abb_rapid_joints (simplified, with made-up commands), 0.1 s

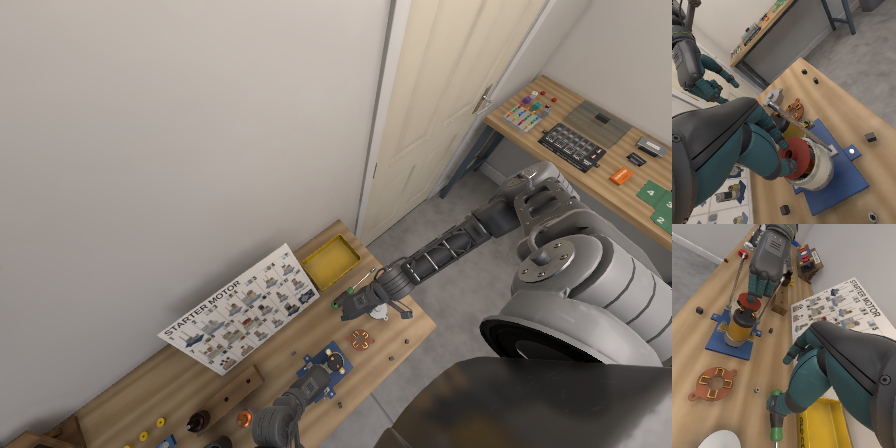R joints 11 62 -80 115 11 -21 19, 220 -160 173, 0 0 -100, 46 89 0, 36, tips 15 12 125, 15 81 126, 6 44 74, -10 40 66. L joints -10 35 -52 103 -135 42 113, 188 54 129, 11 -2 -99, 17 98 0, 8, tips 15 -30 125, 15 -62 125, 7 -45 63, -10 -42 56. Torso joints 744. Base. Camera 200 -46 1026, 28 -32 -90, -75 -66 0
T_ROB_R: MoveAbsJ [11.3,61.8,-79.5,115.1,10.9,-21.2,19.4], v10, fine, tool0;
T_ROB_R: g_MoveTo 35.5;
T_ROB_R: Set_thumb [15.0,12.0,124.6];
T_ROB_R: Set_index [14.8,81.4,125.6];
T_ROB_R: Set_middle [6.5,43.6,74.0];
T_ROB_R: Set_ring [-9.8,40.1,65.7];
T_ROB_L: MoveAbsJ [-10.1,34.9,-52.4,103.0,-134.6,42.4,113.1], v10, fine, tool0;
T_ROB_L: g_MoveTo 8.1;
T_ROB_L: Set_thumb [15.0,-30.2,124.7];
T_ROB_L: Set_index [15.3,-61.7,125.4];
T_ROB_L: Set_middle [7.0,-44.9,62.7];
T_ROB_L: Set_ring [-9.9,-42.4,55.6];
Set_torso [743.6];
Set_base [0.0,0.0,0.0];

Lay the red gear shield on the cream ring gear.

T_ROB_R: MoveAbsJ [11.3,61.8,-79.5,115.0,11.0,-21.1,19.4], v10, fine, tool0;
T_ROB_R: g_MoveTo 35.2;
T_ROB_R: Set_thumb [14.9,11.4,124.6];
T_ROB_R: Set_index [14.8,81.2,125.6];
T_ROB_R: Set_middle [6.5,43.9,73.6];
T_ROB_R: Set_ring [-9.8,40.1,65.8];
T_ROB_L: MoveAbsJ [-10.1,34.7,-52.4,102.6,-134.5,42.2,112.9], v30, fine, tool0;
T_ROB_L: g_MoveTo 0.0;
T_ROB_L: Set_thumb [16.6,-44.5,120.9];
T_ROB_L: Set_index [17.3,-48.6,121.0];
T_ROB_L: Set_middle [6.9,-45.0,62.6];
T_ROB_L: Set_ring [-9.9,-41.6,56.3];
Set_base [0.0,-0.2,0.0];
